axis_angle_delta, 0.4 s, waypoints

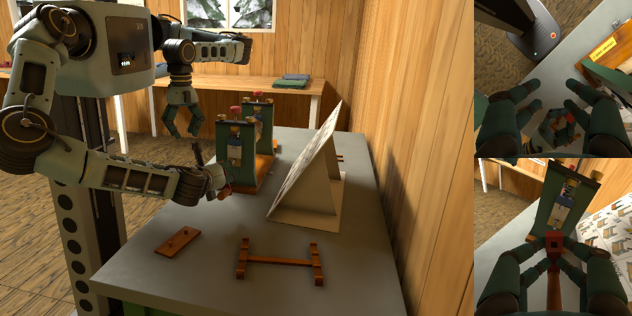R 388 -54 117, -1 96 -27, 93 11 35, 17, tips 18 -15 130, 19 18 131, -19 12 129, -19 -10 129. L 259 3 209, 0 0 -100, 69 73 0, 36, tips 19 26 131, 19 -26 131, -19 -26 131, -19 25 131. Base. Camera 666 -841 481, -26 90 -36, 96 28 1

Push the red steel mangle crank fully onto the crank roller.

right position: 0.0 1.9 -1.8; rotation: 0.53 0.83 -0.15 24.8; gripper: 0.2; thumb: 0.0 2.6 -1.4; index: 0.0 -4.0 -2.5; middle: 0.0 -3.5 -2.4; ring: 0.0 3.3 -2.4
left position: 0.0 0.0 0.0; thumb: 0.0 0.0 0.0; index: 0.0 0.0 0.0; middle: 0.0 0.0 -0.1; ring: 0.0 0.0 -0.1
base: 0.0 0.0 0.0
